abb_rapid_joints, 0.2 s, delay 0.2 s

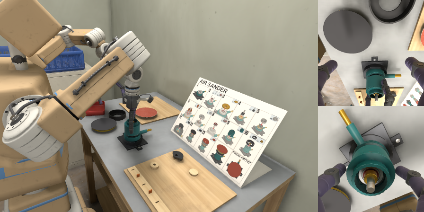R joints 127 -6 -113 84 -66 35 -56, 391 -37 84, 0 0 -100, -54 -84 0, 76, tips 0 -47 145, 0 46 146. L joints 125 36 -100 110 -68 31 -9, 381 156 137, 0 -34 -94, 100 -1 0, 106, tips 0 61 146, 0 -61 147. Torso joints 369. Base. Camera 39 -721 524, 53 74 -41, 83 -56 5
T_ROB_R: MoveAbsJ [127.0,-6.4,-113.4,84.2,-65.8,35.3,-55.9], vmax, fine, tool0;
T_ROB_R: g_MoveTo 75.9;
T_ROB_R: Set_thumb [0.0,-46.7,145.4];
T_ROB_R: Set_index [0.0,45.8,146.2];
T_ROB_L: MoveAbsJ [124.8,36.2,-100.1,109.5,-68.0,30.7,-8.7], vmax, fine, tool0;
T_ROB_L: g_MoveTo 105.5;
T_ROB_L: Set_thumb [0.0,61.3,146.3];
T_ROB_L: Set_index [0.0,-60.8,146.9];
Set_torso [369.2];
Set_base [0.0,0.0,0.0];

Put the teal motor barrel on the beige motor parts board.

T_ROB_R: MoveAbsJ [124.9,-5.8,-110.2,83.6,-69.7,33.0,-1.8], vmax, fine, tool0;
T_ROB_R: g_MoveTo 76.2;
T_ROB_R: Set_thumb [0.0,-47.3,145.4];
T_ROB_L: g_MoveTo 105.8;
T_ROB_L: Set_thumb [0.0,61.9,146.3];
T_ROB_L: Set_index [0.0,-61.2,146.9];
Set_base [0.1,0.1,0.0];
